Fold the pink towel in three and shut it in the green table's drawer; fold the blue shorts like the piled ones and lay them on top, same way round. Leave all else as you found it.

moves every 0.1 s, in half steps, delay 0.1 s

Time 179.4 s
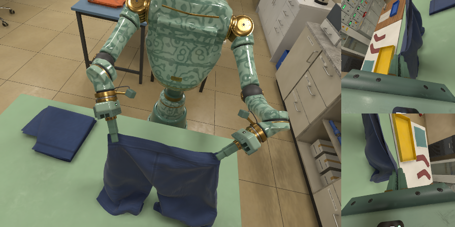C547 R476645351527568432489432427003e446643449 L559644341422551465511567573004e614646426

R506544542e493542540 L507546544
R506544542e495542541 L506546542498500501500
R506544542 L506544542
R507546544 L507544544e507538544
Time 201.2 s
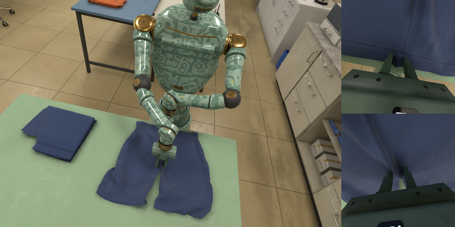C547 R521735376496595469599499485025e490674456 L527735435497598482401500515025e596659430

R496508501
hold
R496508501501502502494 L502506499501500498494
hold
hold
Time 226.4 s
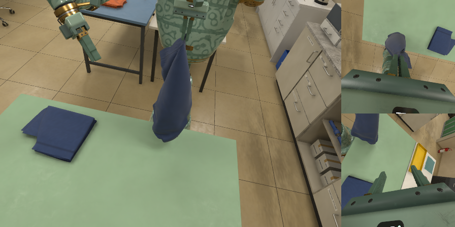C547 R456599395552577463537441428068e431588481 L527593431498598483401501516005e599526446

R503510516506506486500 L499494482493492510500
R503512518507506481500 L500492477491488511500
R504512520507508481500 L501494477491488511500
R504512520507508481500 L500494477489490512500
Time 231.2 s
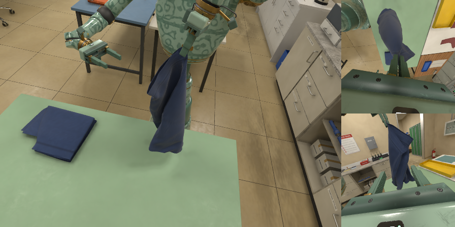C547 R461624430583501444444500417068e435626531 L522587398473596490460479411004e598533442

hold
hold
hold
hold
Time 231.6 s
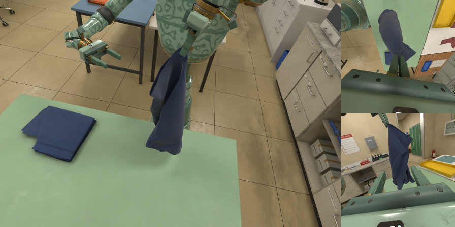C547 R461624430583501444444500417068e435626531 L522587398473596490460479411004e598533442

hold
hold
hold
hold
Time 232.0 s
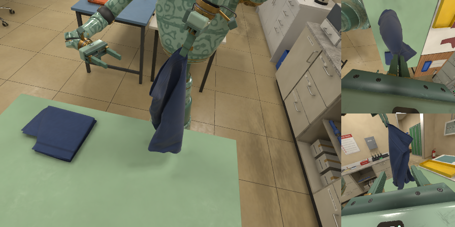C547 R461624430583501444444500417068e435626531 L522587398473596490460479411004e598533442

hold
hold
hold
hold
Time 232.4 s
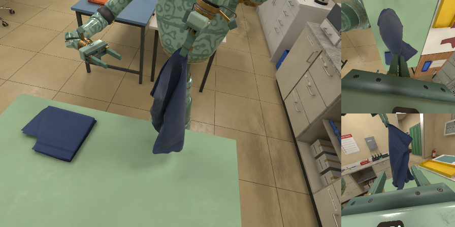C547 R461624430583501444444500417068e435626531 L522587398473596490460479411004e598533442

hold
hold
hold
hold
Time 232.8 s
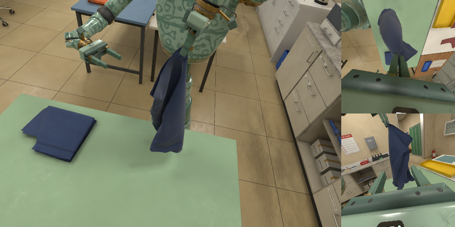C547 R461624430583501444444500417068e435626531 L522587398473596490460479411004e598533442

hold
hold
hold
hold
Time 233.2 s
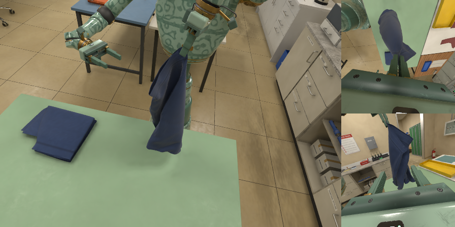C547 R461624430583501444444500417068e435626531 L522587398473596490460479411004e598533442

hold
hold
hold
hold
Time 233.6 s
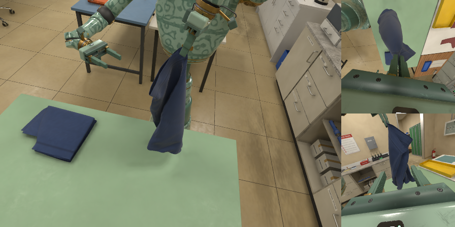C547 R461624430583501444444500417068e435626531 L522587398473596490460479411004e598533442

hold
hold
hold
hold
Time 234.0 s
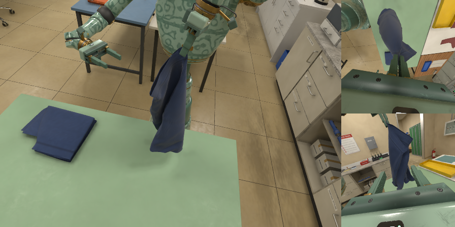C547 R461624430583501444444500417068e435626531 L522587398473596490460479411004e598533442

hold
hold
hold
hold
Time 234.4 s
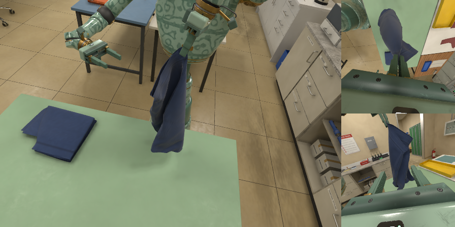C547 R461624430583501444444500417068e435626531 L522587398473596490460479411004e598533442

hold
hold
hold
hold
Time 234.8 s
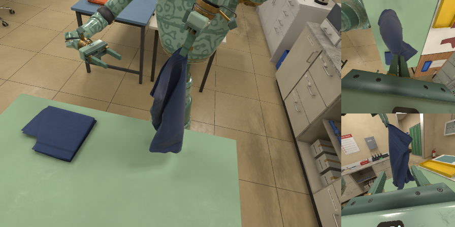C547 R461624430583501444444500417068e435626531 L522587398473596490460479411004e598533442

hold
hold
hold
hold
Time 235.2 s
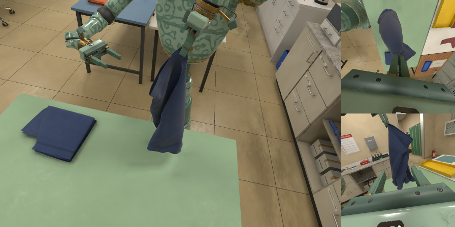C547 R461624430583501444444500417068e435626531 L522587398473596490460479411004e598533442

hold
hold
hold
hold
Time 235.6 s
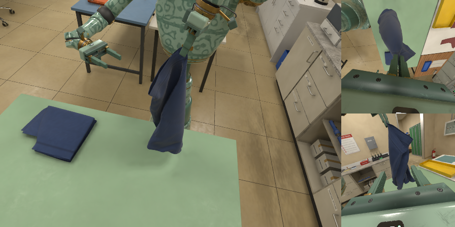C547 R461624430583501444444500417068e435626531 L522587398473596490460479411004e598533442

hold
hold
hold
hold
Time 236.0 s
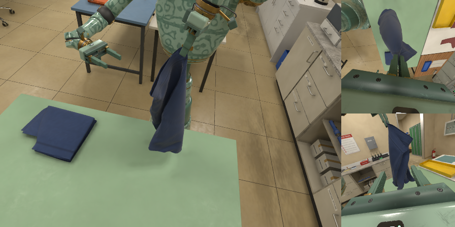C547 R461624430583501444444500417068e435626531 L522587398473596490460479411004e598533442

hold
hold
hold
hold
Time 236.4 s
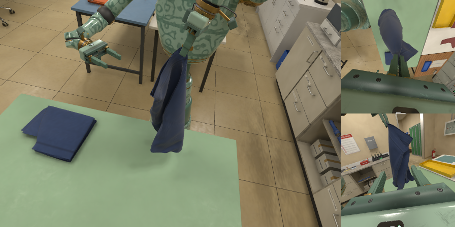C547 R461624430583501444444500417068e435626531 L522587398473596490460479411004e598533442

hold
hold
hold
hold
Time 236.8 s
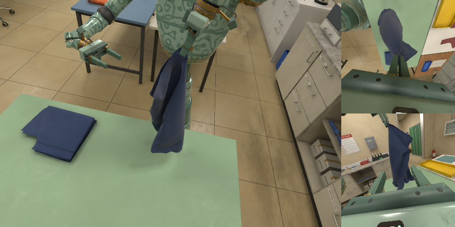C547 R461624430583501444444500417068e435626531 L522587398473596490460479411004e598533442

hold
hold
hold
hold
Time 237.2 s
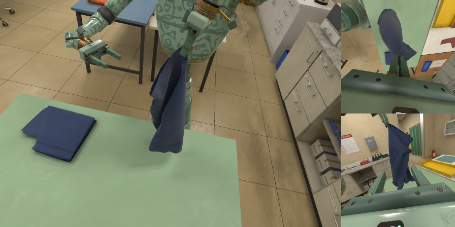C547 R461624430583501444444500417068e435626531 L522587398473596490460479411004e598533442

hold
hold
hold
hold
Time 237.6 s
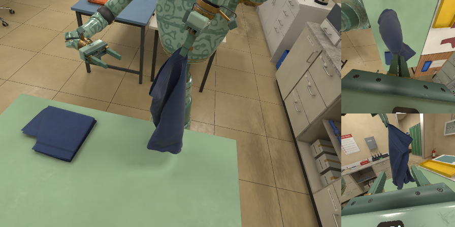C547 R461624430583501444444500417068e435626531 L522587398473596490460479411004e598533442

R502498499500500500505
R508496498496500501500 L499498504502504499500
R511494495493500504505 L498498509504510499500
R512494492493500504500 L498498509503514497500
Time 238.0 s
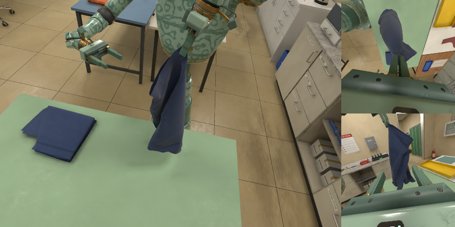C547 R462624430583500444444498417077e435627531 L522587398473596491458480412004e598534442

R514494492493500504503 L499498511503514497500
R515492494492500507500 L499498511503512497500
R515492494492500507504 L499496511505512496500
R512494492491500505500 L499498511505514496500e490516495
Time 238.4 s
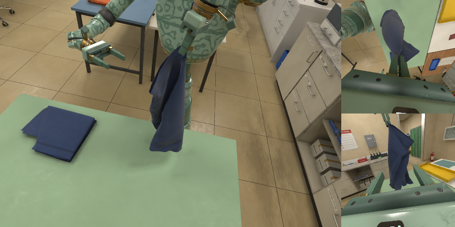C547 R465623428583500444444491417084e437628529 L521587400474597496449483416004e597535442

R512494492491500505503 L497498509503514497500e490518493
R514494492493500506500 L498498509503514497500e490514495
R515492494493500506503 L498498509503514497500e491514497
R515492494491500505500 L499498511503514497500e488514495
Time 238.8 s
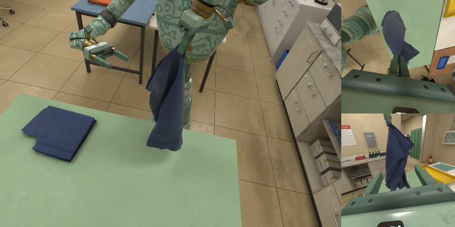C547 R468622426583500444445484418090e438629527 L521587402477597502440487421004e594538440

R513494494491500505503 L499498511503512497500e488514495
R512494492491500505500 L497498509503512497500e487512498
R514494492493500504504 L497498509505514496500e485514500
R515492494493500506500 L498498509505514496500e485512500
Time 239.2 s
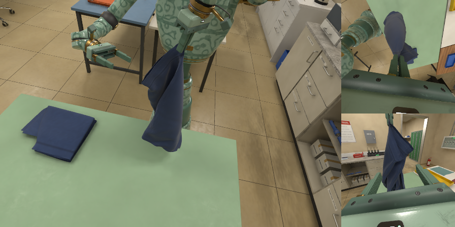C547 R471620424583500444445477419097e440630526 L520587403479598506432490427004e592541440

R513492494492500507503 L499498511503514497500e489512499
R513492494491500505500 L497498511503514497500e485512500
R514494492491500505503 L497498509503514497500e484512501
R514494492492500507500 L498498509503514497500e484510501
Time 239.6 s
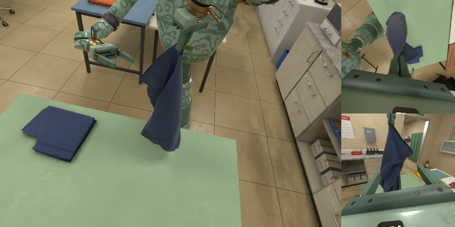C547 R474619423583500444447470421103e441631524 L520587405482598511425494434004e589544439

R512494492493500506504 L498498509503514497500e484512501
R513492494493500504500 L499498511503514497500
R513492494491500505503 L499496511503512497500
R515494494491500505500 L499498511505512496500
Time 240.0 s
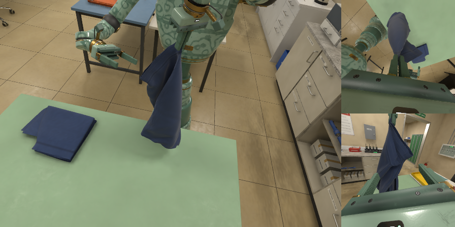C547 R476618421583500444448463423110e443632522 L519587407486598515418497442004e586546440

R513494494493500504500 L498498509503512497500e480510502
R507496496497500503500 L498498507501508498500e488512501
hold
hold
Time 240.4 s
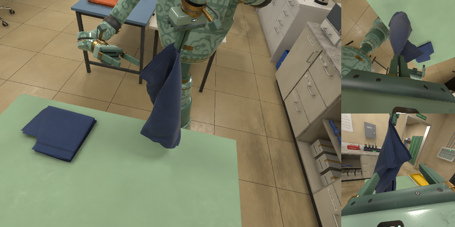C547 R478617419583500444449458425110e444633520 L519587408489598518415500448004e582548440

hold
hold
L502498499
hold
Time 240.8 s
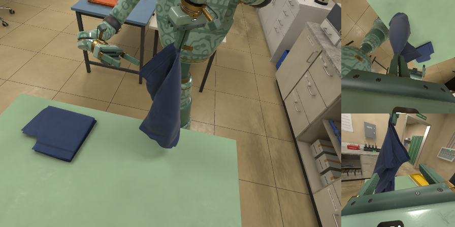C547 R478617419583500444449458425110e444633520 L519587408489598518415500448004e582548440

hold
hold
hold
hold
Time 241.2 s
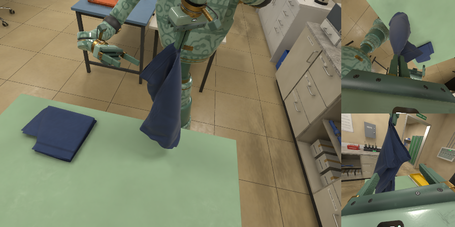C547 R478617419583500444449459425110e444633520 L519587408489598518415500448004e582548440

hold
hold
hold
hold
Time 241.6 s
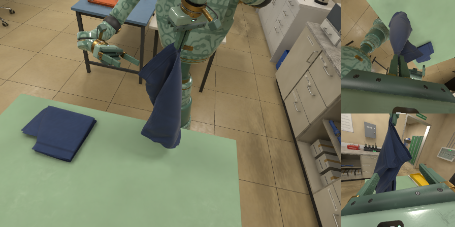C547 R478617419583500444449459425110e444633520 L519587408489598518415500448004e582548440

hold
hold
hold
hold
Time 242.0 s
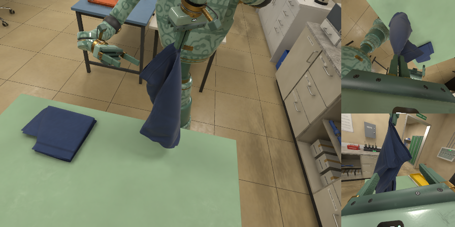C547 R478617419583500444449459425110e444633520 L519587408489598518415500448004e582548440

hold
hold
hold
hold
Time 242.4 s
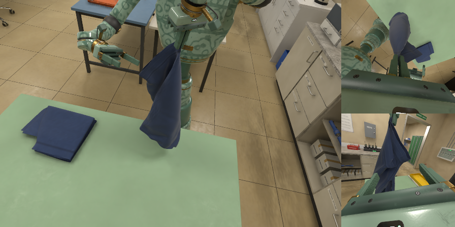C547 R478617419583500444449459425110e444633520 L519587408489598518415500448004e582548440

hold
hold
hold
hold
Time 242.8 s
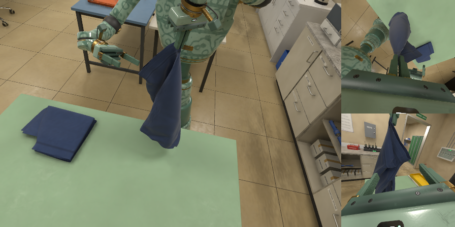C547 R478617419583500444449459425110e444633520 L519587408489598518415500448004e582548440

hold
hold
hold
hold
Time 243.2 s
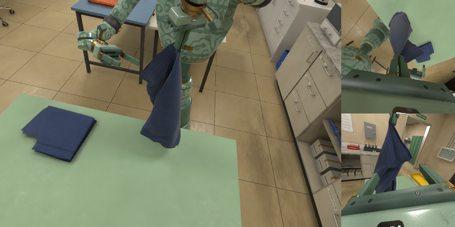C547 R478617419583500444449459425110e444633520 L519587408489598518415500448004e582548440

R509498489497500503500
R517498478493500504500
R521498473493500504500
R521498473493500504500
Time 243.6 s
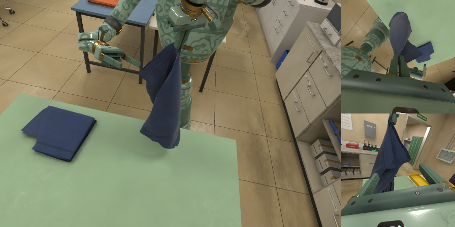C547 R480617416583500444450455426110e445633517 L519587408489598518415500448004e582548440

R519498473493500504500
R519498473495500504500
R522498477497500503500
R526498482
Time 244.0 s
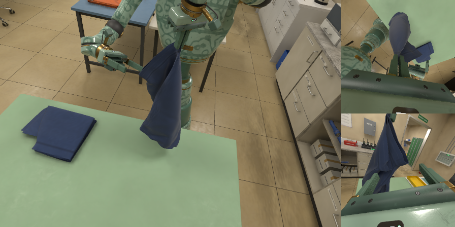C547 R485617410583500444451451428110e449633511 L519587408489598518415500448004e582548440

R527500484
R528498483
R528498483
R528498483
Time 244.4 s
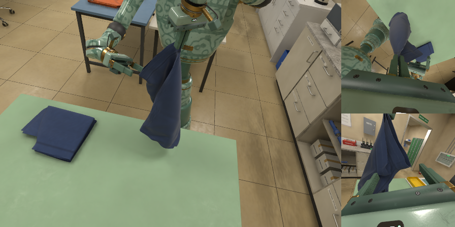C547 R490617406583499444452450428110e452634507 L519587408489598518415500448004e582548440

R528498483
R528498483
R528500483
R527500484
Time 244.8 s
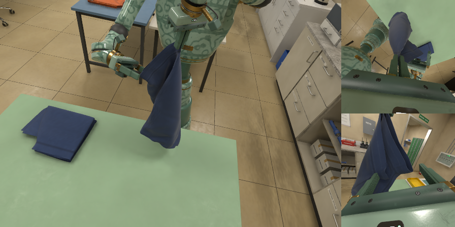C547 R496616402583499444451450428110e455634503 L519587408489598518415500448004e582548440

R516498491
hold
hold
hold
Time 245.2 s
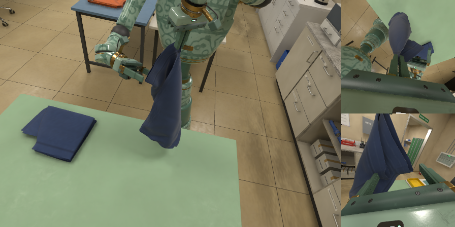C547 R499616400583499444451450428110e458634501 L519587408489598518415500448004e582548440

hold
hold
hold
hold
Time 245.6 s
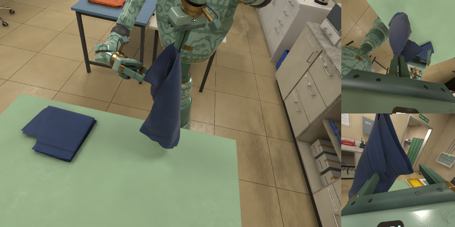C547 R499616400583499444451450428110e457634501 L519587408489598518415500448004e582548440

hold
hold
hold
hold
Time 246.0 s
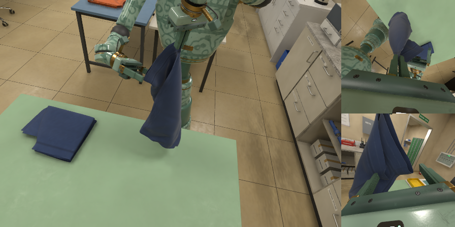C547 R499616400583499444451450428110e457634501 L519587408489598518415500448004e582548440

hold
hold
hold
hold
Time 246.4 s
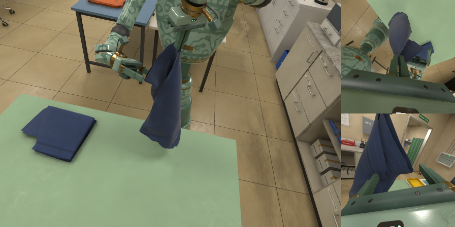C547 R499616400583499444451450428110e457634501 L519587408489598518415500448004e582548440

hold
hold
hold
hold
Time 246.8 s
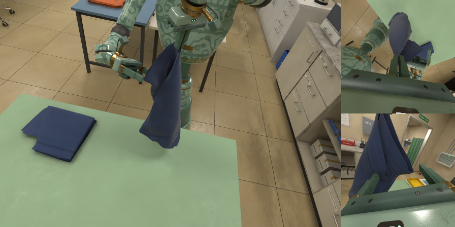C547 R499616400583499444451450428110e457634501 L519587408489598518415500448004e582548440

hold
hold
hold
hold
R490492509507498502500
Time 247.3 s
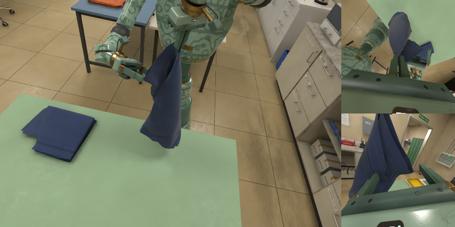C547 R499616400583499444451450428110e457634501 L519587408489598518415500448004e582548440

R481484514512496505500
R476480518512496507500
R476480518514496506500
R477480519514496504500
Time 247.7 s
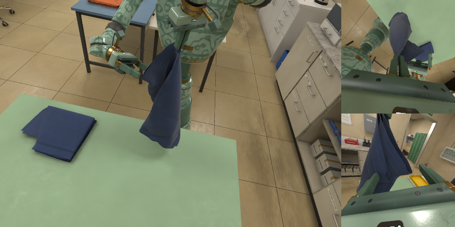C547 R495613403584507446455455423110e451631502 L519587408489598518415500448004e582548440

R478480519512496505500
R478480517512496507500
R480480516514496506494
R489478514516496506500
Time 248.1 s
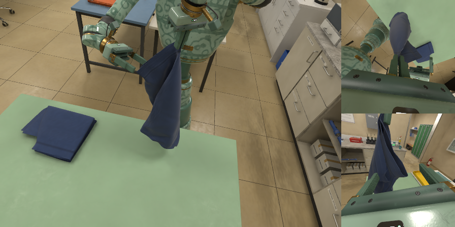C547 R491609407585516450459461418110e443626502 L519587408489598518415500448004e582548440

R501478510516496506489
R505478511517494508500
R507478510517494508494
R507478508519494507500
